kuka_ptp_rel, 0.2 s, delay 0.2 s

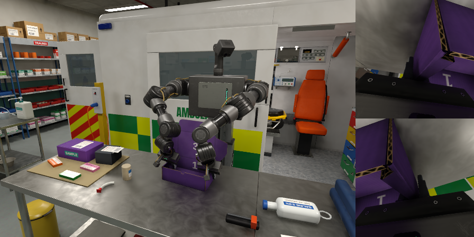R joints 91 3 -130 68 -71 42 -24, 475 -141 28, -52 -4 -85, -7 -99 9, 17. L joints 89 -6 -132 55 -73 48 -36, 490 91 26, -52 4 -85, -7 -100 0, 9. Torso joints 834. Base. Camera 1427 311 586, -88 -39 -26, -40 92 -1

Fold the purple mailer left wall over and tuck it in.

R: PTP_REL {A1 -0.89, A2 -0.64, A3 -0.74, A4 -1.52, A5 0.32, A6 0.29, A7 -0.58}
R: GRIP(16.9)
L: PTP_REL {A1 -0.08, A2 -0.13, A3 -0.44, A4 -0.43, A5 0.09, A6 0.42, A7 -0.31}
L: GRIP(7.9)
SET_base({forward 0.0, left 0.0, turn_left -0.06})
